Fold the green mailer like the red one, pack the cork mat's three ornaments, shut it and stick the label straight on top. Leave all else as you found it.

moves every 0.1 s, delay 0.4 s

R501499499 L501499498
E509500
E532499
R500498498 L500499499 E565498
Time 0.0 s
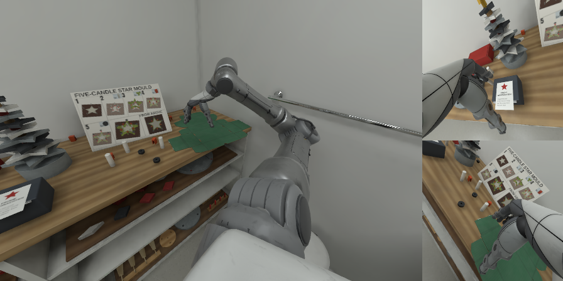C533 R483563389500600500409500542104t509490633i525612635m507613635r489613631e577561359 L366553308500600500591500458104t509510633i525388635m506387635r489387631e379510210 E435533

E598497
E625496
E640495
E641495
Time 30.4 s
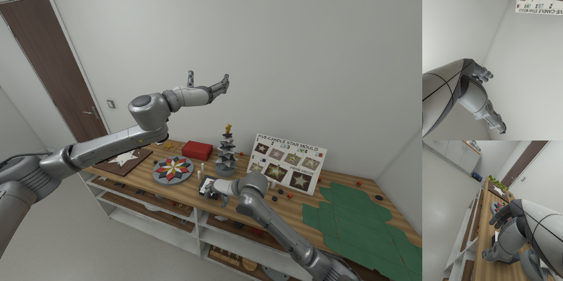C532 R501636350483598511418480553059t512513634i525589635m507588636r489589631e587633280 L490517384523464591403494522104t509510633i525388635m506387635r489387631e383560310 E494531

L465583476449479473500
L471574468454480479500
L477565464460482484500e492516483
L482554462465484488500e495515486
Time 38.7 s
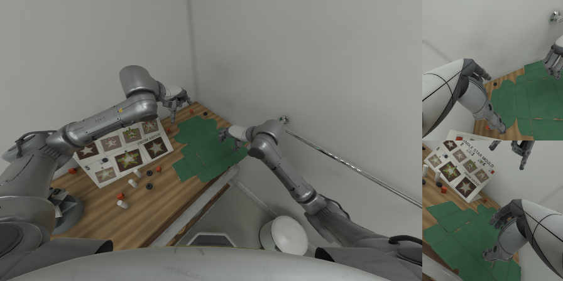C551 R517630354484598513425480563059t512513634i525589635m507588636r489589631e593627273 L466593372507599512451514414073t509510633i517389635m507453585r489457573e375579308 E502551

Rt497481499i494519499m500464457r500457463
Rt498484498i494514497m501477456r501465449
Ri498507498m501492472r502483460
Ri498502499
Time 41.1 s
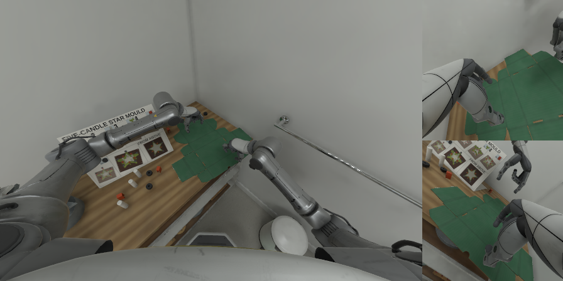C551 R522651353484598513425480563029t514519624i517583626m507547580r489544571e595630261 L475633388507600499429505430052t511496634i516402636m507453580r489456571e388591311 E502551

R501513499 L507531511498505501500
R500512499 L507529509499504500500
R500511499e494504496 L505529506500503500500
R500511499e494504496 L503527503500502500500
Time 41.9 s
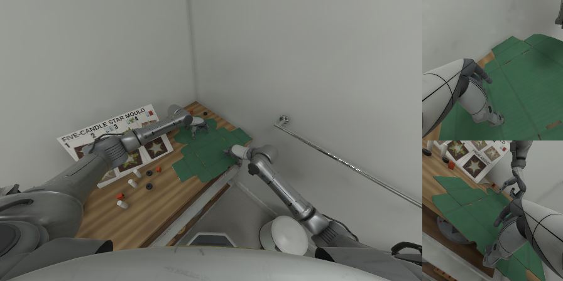C551 R524664353484598513425479563029t515519622i517582623m507547580r489544572e594632257 L481663398506599491418500443053t511497634i516401636m507453581r489456571e407595319 E502551

R500507499e498501500 L500510499
R499502499e499501501 L499509499
Re500500502 L498510498t500497500i500502500
Lt500488500i500510500m500500497r500500497
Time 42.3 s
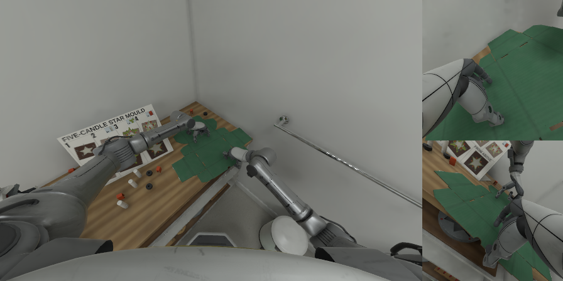C551 R524670353484598513425480563029t515519622i517582623m507547580r489544572e593632256 L482673399506599491418500443053t511497634i516401636m507453581r489456571e413598319 E502551

Lt501480500i501519500
Lt501480500i501518500m500500496r500500497
Lt501485500i501512500m500500497r500500497
Lt500492500i500504500m500500497r500500497
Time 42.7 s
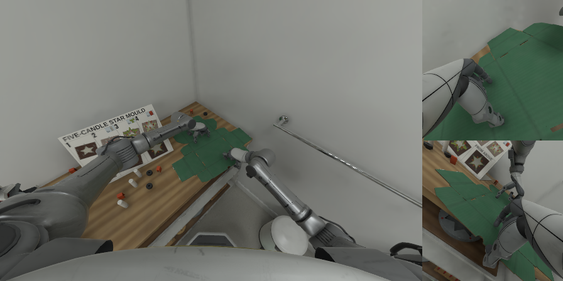C551 R524671354484598513425479563029t515519622i517582623m507547580r489544572e592633257 L482674401506600492418500443055t511498634i516401636m507453580r489456571e415599320 E502551

R500500500 Lt500495500i500501500m500500497r500500497
R500501501 Lt500497500i500499500m500500497r500499497
Lt500498500i500498500m500500497
R500500501 Lt500499500i500497500m500500499r500499500
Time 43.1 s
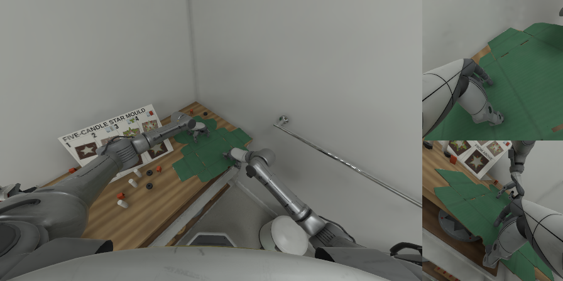C551 R524671354484598513425479563029t515519622i517582623m507547580r489544572e592633257 L482673401506600492418500443048t511494634i517408636m507453576r489456567e415599320 E502551

Lm500500502r500500502
Lt500500501m500500503r500501503
R500502500502500502500 Li500496500m500500503r500501503
R500509500506500506500 L499511497m500500503
R501515500509500510500 L499512497t500501500r500500502
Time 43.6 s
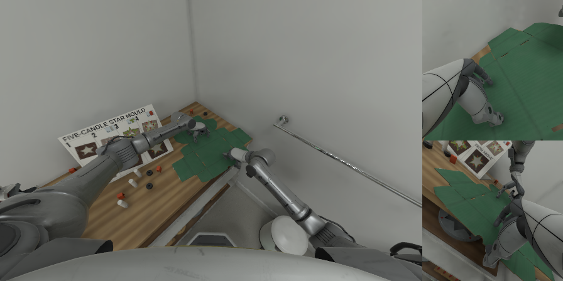C551 R524671355484598513425479563029t515519622i517582623m507547580r489544572e592633257 L482673401506600492418500443048t511494633i517407635m507453572r489455564e415599320 E502551

R501517500510500513500 Lm500500502
R499515503509501512500
R493508512505501506500 Lm500500501r500500501
R489500517 L498512496i500495500
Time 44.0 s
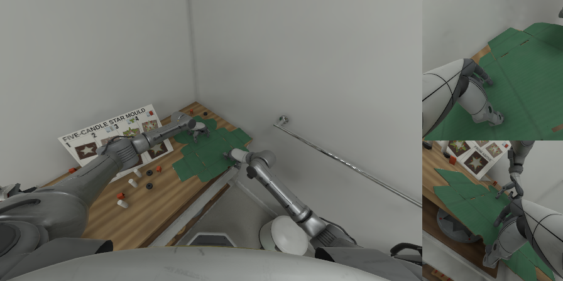C551 R524673355480597517426474562029t515519622i517582623m507547580r489544572e593633255 L482673401506600492418500443048t511495634i517408635m507453576r489456567e416599320 E502551

R490489513499500498500 Lm500500501
R494481507497500496500
R494477507496500495500
R492475510494500493500
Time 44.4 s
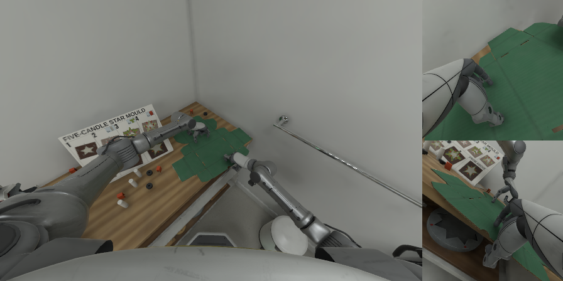C551 R522678358467590528432456559029t515519622i517582623m507547580r489544572e594633253 L482673402506600492418500443048t511495634i517408635m507453578r489456569e416599321 E502551

R489472512491500489500
R487467514490500488500
R486461517493500492500
R485456520t501508500
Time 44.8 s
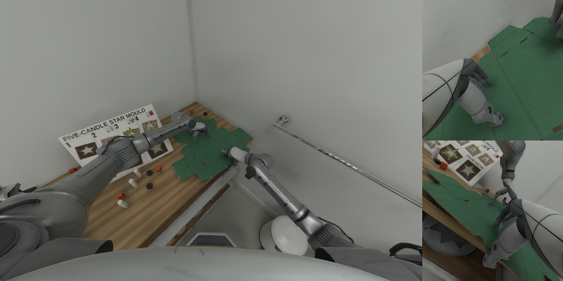C551 R520673361470592526430460560030t514519622i517582623m507547580r489544572e591633257 L482673401506600492418500443048t511495634i517408635m507453578r489456569e416599321 E502551

R482456524t502510500
R480459527t502510499
R477463531t502509499
R476467534e477482540
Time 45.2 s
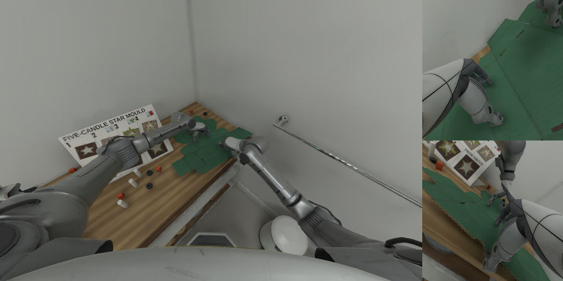C551 R516659366484598514426479564036t513512622i517582623m507547580r489544572e586631271 L482673401506600492418500443048t511495634i517408635m507453578r489456569e416599321 E502551

R474471536t501504500
R473476538
R472482540t500501500
R477488531
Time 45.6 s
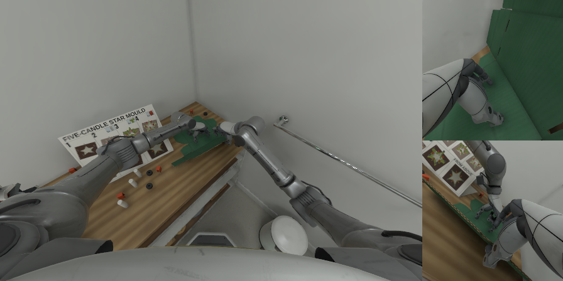C551 R508641377484598513426479564029t515520622i517582623m507547580r489544572e581624287 L482673401506600492418500443048t511495634i517408635m507453578r489456569e415599320 E502551

R497497504t500500499
R515506479t500500499
R523512469t500500501
R523516469t500499501 L499510496
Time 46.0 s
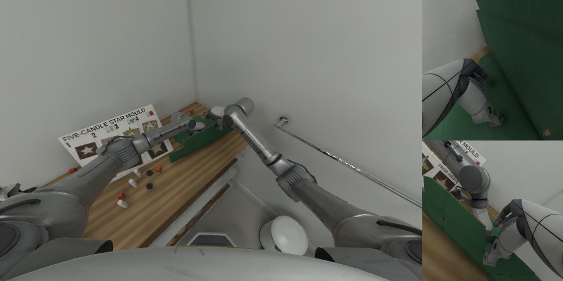C551 R497631393484598513426480564027t515522622i517582623m507547580r489544572e570615304 L483674401506600492418500443048t511495634i517408635m507453578r489456569e416599320 E502551

R522520471 L499501496
R519522472t500499500 L499491495499501499500
R517522474 L500482495
R516522475 L500474495499500499500t500501500i500499500m500500502r500501502
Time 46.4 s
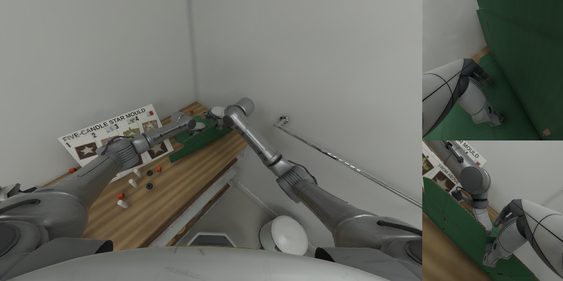C551 R500632389484598514426479564028t515521622i517582623m507547580r489544572e573618300 L482674401506600492418500443048t511494634i517407635m507453578r489456569e415599320 E502551

R514523477 L501473494498500499500t500502500i500498500
R512526480 L502475492497500498500
R511528483 L508480484496500497500t500501500
R510530485e503509478 L512487476494500496500e491499498
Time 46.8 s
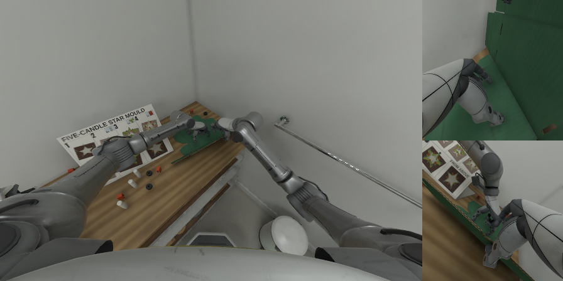C551 R508641376484598514426479564029t515519622i517582623m507547580r489544572e581625285 L482670398506599491418500443051t511495634i517403635m507453578r489456569e412598318 E502551

R509530486 L516496469492500495500
R508530487 L516506470492500494500
R507531489 L511519479493500495500
R506528491 L506527489494500496500
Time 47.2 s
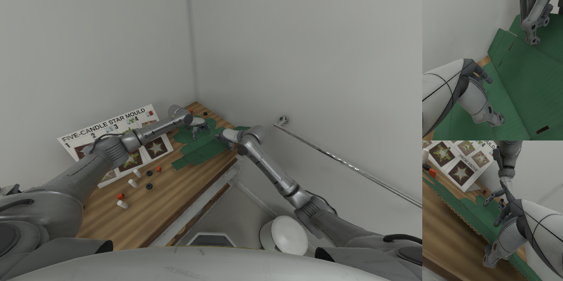C551 R514652368484598514426479564029t515519622i517582623m507547580r489544572e586629275 L484660395509599487418500443053t511497634i517401635m507453580r489457571e407596318 E502551

R504516495 L503529496495500496500
L500526499497500498500
Rt500499500 L499521499
L499516498500500500500
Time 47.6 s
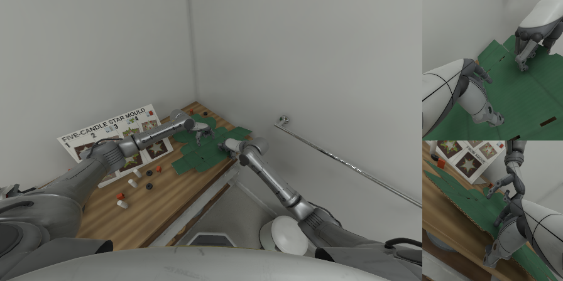C551 R517665363484598513426479564029t515519622i517582623m507547580r489544572e587632266 L490662384516596477418500443053t511497634i517401635m507453580r489457571e406599316 E502551

Rt500500499 Li499500500
R499499501
Lt500498501i499499500
Lt500497501
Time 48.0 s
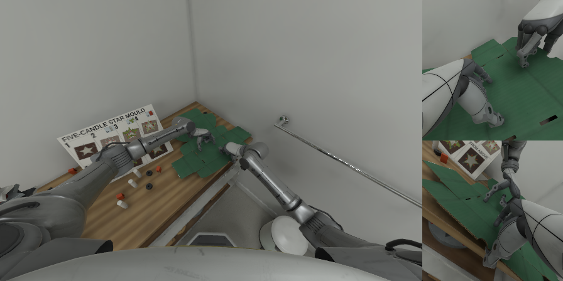C551 R518670362484598513426479564030t514519623i517583623m507547580r489544572e587632264 L491672383519594472418500443054t511498633i517402635m507453580r489457571e411602315 E502551

R499496503501500500500t500501500i500498500 L497513497500501499500i498499500
R497488510502501502500t500505500i500496500r500500499 L497514498498501498500
R495482517503502504500t501514498i501489497m500500497r500500497 L496514498497500497500t500496501i498498500
R493482520504503504500t502525494i503481493r500500497 L496514498496500496500
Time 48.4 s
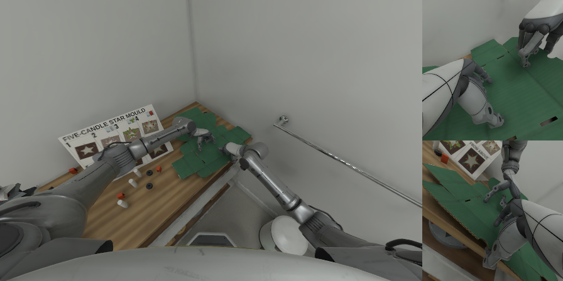C551 R518670363484598514426479564032t514517622i517582623m507547580r489544572e587633265 L491672384519594472418499443055t511499633i517402635m507453580r489457571e412602317 E502551

R491486519504504504500t502526493i503482493m500500496r500500497 L497513497496501496500
R489491519504505505500t502526492i503484494m500500497r500500497 L498512496497501496500i500499500
R487495520505505505500t500515496i501494499m500500497r500500497 L498512496497501495500t501496500
R487500519505505504500t499510497m500500497r500500497 L498511496497501495500i501500500
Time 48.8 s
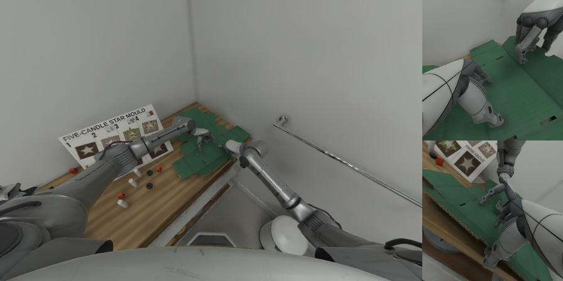C551 R517666367481597517427475564029t514517623i517577622m507547580r489544570e586632268 L491673385520593470418499443054t511498634i515401635m507453580r489457571e413602318 E502551

R488505517505505504500t499513496i501494497m500500497r500500497 L498511495497501495500
R490510515504505504500t499511496m500500497r500501497 L499511495499500496500
R492513513504504503500t501521493i503482492m500500497r500501497 Li501502501
R493512511504502502500t501520494i504481490m500500497
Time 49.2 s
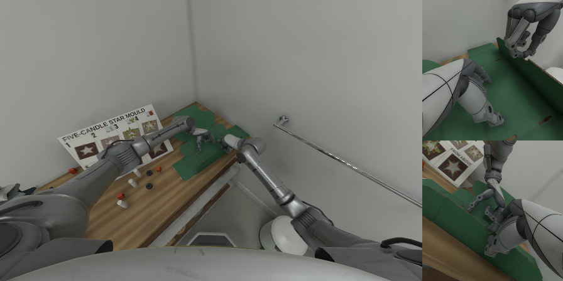C551 R513662375476594524434466567000t518538619i520560617m507547575r489544566e580633269 L491673385523590464418498443054t511497634i515401635m507453580r489457571e416601318 E502551

R496511508t501517495i503483491m500501497r500501498 Li501502500
R499508504501500501500t500511498i503485493 Lt500498501
R502499499499500500500t499508500i502489495r499502499 L501500500500500500500i500502500
R502499499t499505501i501492497m500500501r500501500
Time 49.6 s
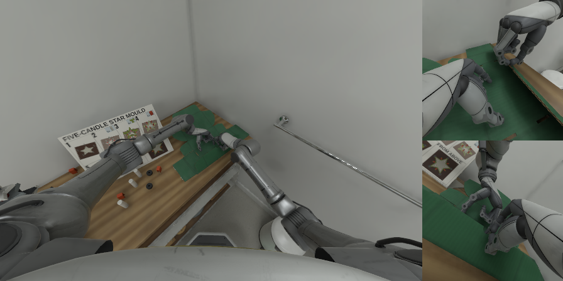C551 R509665381472591531440458569000t519543617i520560619m507547571r489545563e573635270 L491673385525589461418498443053t511496633i516400635m507453580r489457571e418601319 E502551

R501501500t499503501i501494497m500500502r500500501 Lt500501500i499500500
Rt499500502i501497499m500500503r500499503 Lt500502500
Rt499497503i500499500m500500504r500499504
Rt499497503m500499504r500499504 Lt500503500i500499500
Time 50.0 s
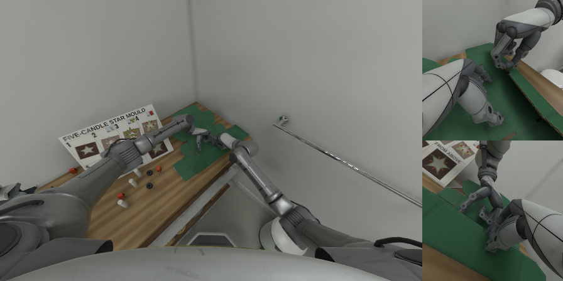C551 R508666383471590533441456568000t519546617i520558621m507548568r489546561e572635271 L491673385523589460417496444051t511495634i517402635m507453580r489457571e419600320 E502551

Rt499498502
R500506499500500499500t499496502i500501499 L499504497501500499500t499504499
R499510500t499497502i500500499m500501499r500500498 L498510494501500497500
R498514502501500500500t499496502m500501497r500501497 L497512493501500497500
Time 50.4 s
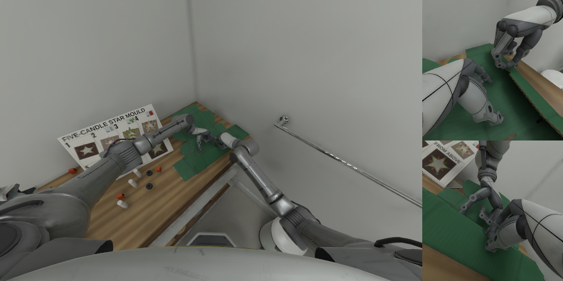C551 R508665382471590533441456568000t519546619i520559622m507548571r489545563e572635270 L491673384524589461418497443051t511494634i516402635m507453580r489457571e418601319 E502551

R497516503t499497503i500498500
R497516504501500501500t499495504i500499501m500500499 Lt499505500
R497516503m500500502r500499502 Lt499506500
R497517503t498494505i500499501m500500503r500499503 Lt499507500
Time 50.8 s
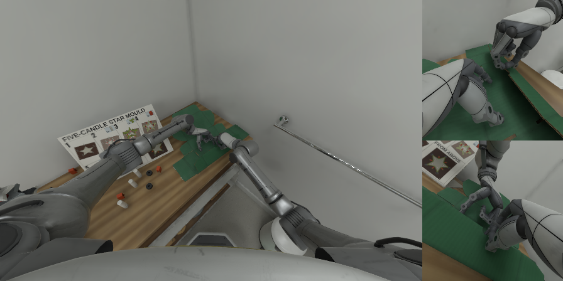C551 R508666383472590533441456568000t519546618i519560622m507547573r489545565e572635270 L491673385525589461418499443052t511495634i516401636m507453580r489457571e418601319 E502551

Rt498494504i500499500r500499503 L499512496
R498511501t498493505i500499500m500500502r500499502
R501503498497501498500t498491506i500502500m500499504r500499503
R504496493496500496500t497489506i499504500m500499506r500499505
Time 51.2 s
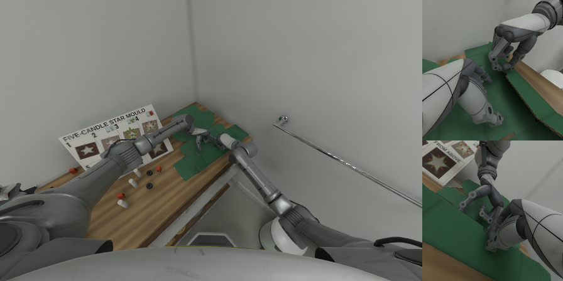C551 R507668385470588536442453566000t520547616i519561623m507548571r489545563e571635272 L490673385525589461417498444052t511495633i516401636m507453580r489457571e418601320 E502551

R507489487496499496500t497488505i499504500m500500506
R509487484496497496500t498489504m500500502
R510488482495495495500t499492503i500501500m500501501 Lt499504501
R511493481494494495500t499495503
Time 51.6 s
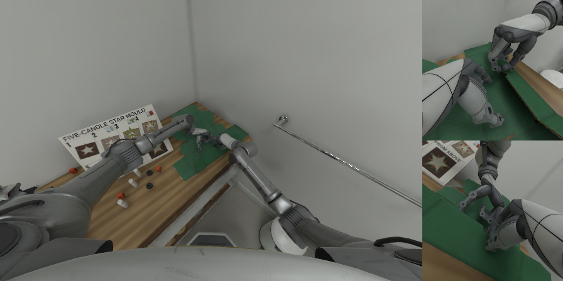C551 R507668384470589535442454567000t520547616i519563624m507547575r489544567e571635271 L491673385524589460417498444053t511497633i516402636m507453580r489457571e418601320 E502551

R512497480494494495500t499496502i500501500 Li499499500
R510493482496493496500t500498501 L495499496505499499500t499507500i500498500
R507482487498492498500t500502499 L494479497510499502500t499507499i500497500
R506473491499490499500i500501500e523486512 L494459500513497504500t499504499i500501500
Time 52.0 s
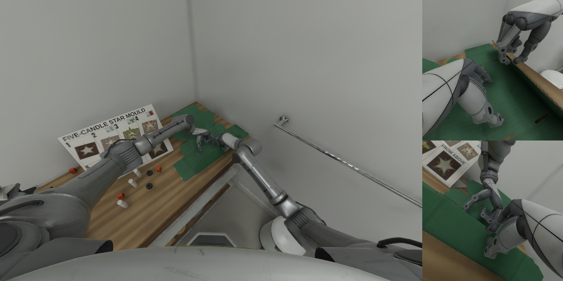C551 R511663377475593528436462567007t517533622i518567624m507547579r489543571e577634269 L491673385525589460418498443053t511497634i517402636m507453580r489457571e418601319 E502551

R506469491499490500500t501503499e523484514 L493450502513495506500t500489501i500511501m500500498r500499499
R510476496499496500500t500498499i500504500 L491457504511492507500t500499500i500499500m500499500r500499500
R516485507498504499500t499494500i499507500 L488468509509488506500t500498500i500496500m500500501
R519492515497510498500t498491500i498509500 L484477512507485505500i500494499m500500501r500500501
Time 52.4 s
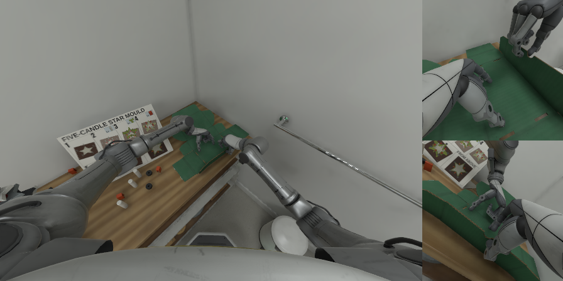C551 R515659369478595521428469563011t516530624i518568624m507547580r489543571e587631268 L490670383522591466418498443060t510502634i516400636m507453580r489457571e411601316 E502551

R519494517496512497500t498489500i498510500 L482484513506484504500
R518493516496512496500t498489502i499511502 L482488513505484504500
R518493517497512496500t498490505i499511506 L482489512505484504500
R519494519497512497500t498489509i500511509 L483490513505484504500
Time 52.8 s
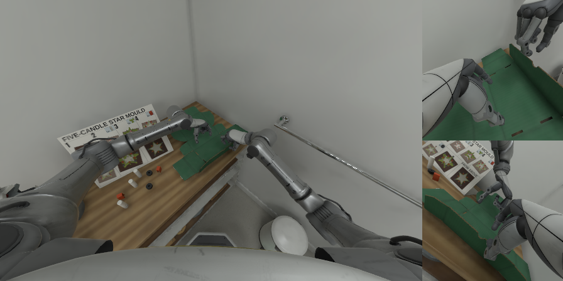C551 R520649369477596519425471559013t516530622i518572624m507547580r489543571e594627273 L485653387515597483426500433056t510499634i516401636m507453580r489456571e399596315 E502551

R520495523497511496500t497487509i500507508 L483491513504484504500
R518496528496509496500t497488505i500509505 L483492513504483503500
R516499531495508496500t499493502i500508502 L483492514504483503500
R512501533495506496500 L484493515504483504500
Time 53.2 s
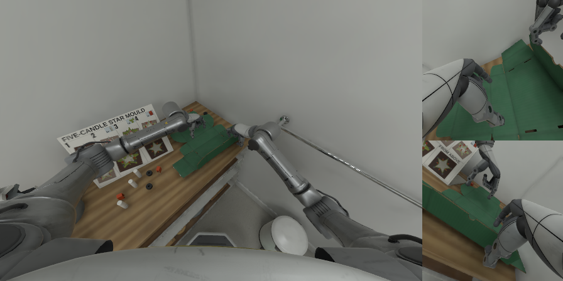C551 R528647377485597517436478573034t514517625i516586627m507547580r489543571e592626276 L478647393512599494443502418056t510499634i516400635m507453580r489456571e396598311 E502551

R509502534496503496500t500499500 L484494516504483504500
R508505534496501496500t500499500 L485495518503483503500
R507507533496500496500 L486496519502483502500
R506511530496500497500 L486497520502483502500
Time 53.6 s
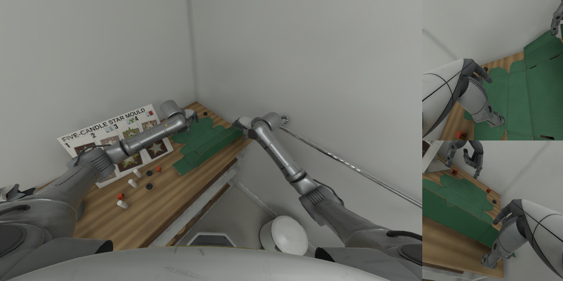C551 R536646388492599511446486583054t511503634i516598635m507547580r489543571e589622285 L470644400508600502465505406056t510499634i516400635m507453580r489456571e397601310 E502551

R505516527497500497500 L487498522502483502500e519496512
R504522519498500498500 L488499524501483502500
R503527511 L489501525500483501500
R502530504500500499500 L489502525501483500500
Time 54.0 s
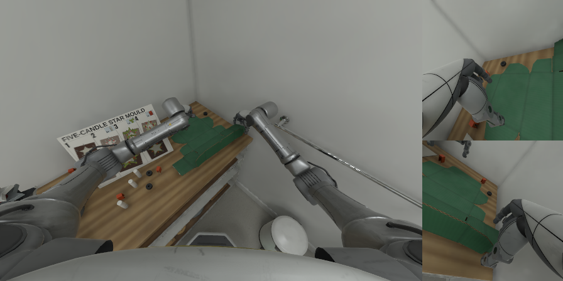C551 R541648403498600504447495585056t511501634i516601635m507547580r489543571e585613299 L463642408503600508490508401056t510499634i516400635m507453580r489456571e402602311 E502551

R503531500 L488502525501482501500
R501528498 L486508528500484501500
R500523498 L484516533500487501500
R500518498 L486516526501491500500
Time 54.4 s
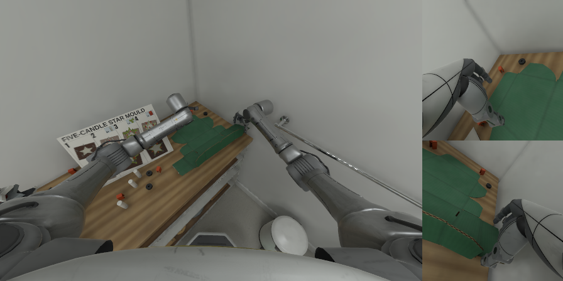C551 R542657412500600500447500585057t511501634i516601635m507547580r489543571e580608306 L458642418499600509515509401056t510499634i516400635m507453580r489456571e411600316 E502551

R500516498 L493507511
R500515497
R499518498t501504501
R499514498i500498501
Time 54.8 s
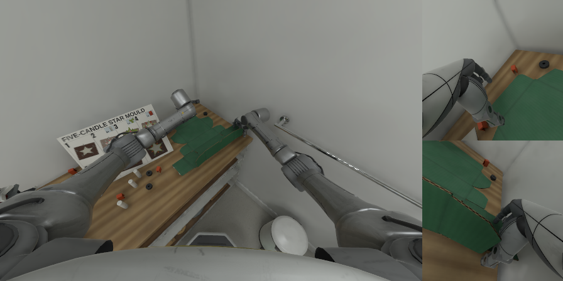C551 R543670412501600500447501585057t511501634i516601635m507547580r489543571e576609307 L452646432497600508537508408056t510499634i516400635m507453580r489456572e424596323 E502551

R501514497
R501514498i501499501
Rt501504500i502499501
hold
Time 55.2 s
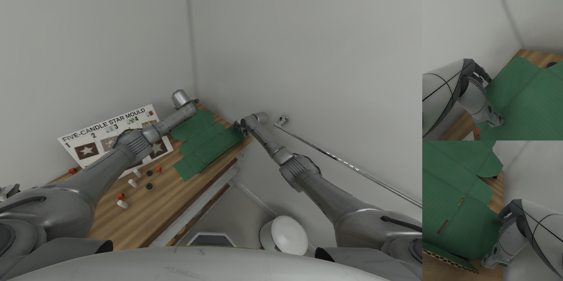C551 R543674414500600502447498585058t510499634i516601635m507547580r489543571e574610308 L450648435497600509540509409056t510499634i516400635m507453580r489456572e427594325 E502551

Rt501505500
R501514497496500498500
Rt501506501i501501500 L499501502
L499502503
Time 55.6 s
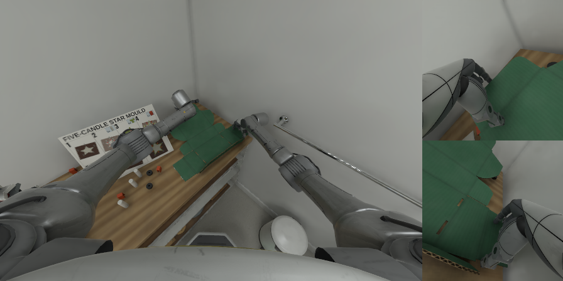C551 R543674414499600503447497585059t510499634i516600635m507547580r489543571e574610308 L450648436497600509540510409056t510499634i516400635m507453580r489456572e428594326 E502551

Rt501506501
R500514497t501507501
hold
Rt501508501
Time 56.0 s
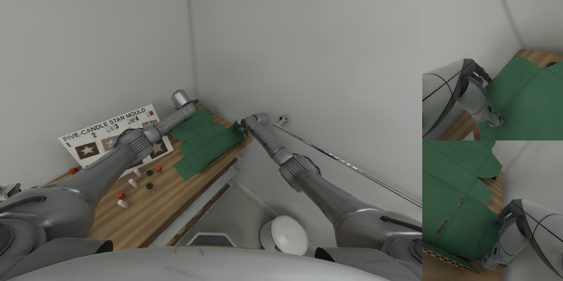C551 R543674414499600504447496585058t510499633i516600636m507547580r489543571e574610308 L450648436497600509540510409056t510499634i516400635m507453580r489456572e428594326 E502551

R500506497
R500496498t501508501
R495492505498495497500t501507501i502500501
R490492512501489496500i501499500
R490497510502488496500t500499500i500499500
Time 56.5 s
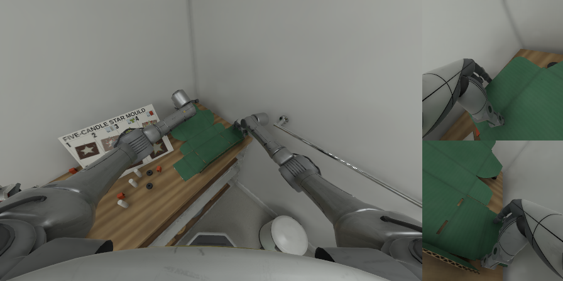C551 R543674414499600503447497585058t510500634i516601635m507547580r489543571e574610308 L450648436497600509540510409056t510499634i516400635m507453580r489456572e429594326 E502551

R494505505501492497500t499495499i499499499 L499497496
R498511502i499500500
R500516499t499496500
R501517497499500499500t500498500i499504500
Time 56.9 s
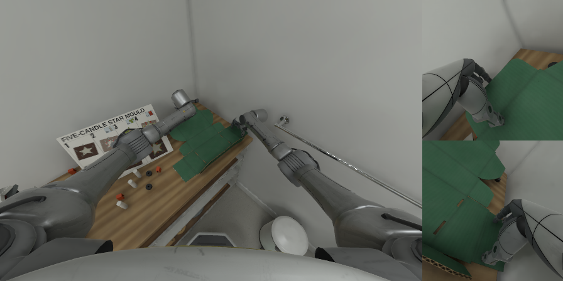C551 R541672416503600503439500579051t511507635i517601636m507547580r489543571e573606309 L449649435497600509540509409056t510499634i516400635m507453580r489456572e428594324 E502551

hold
Rt500499500i500507499
Rt500499500i500508499
Ri500510499 L500500501
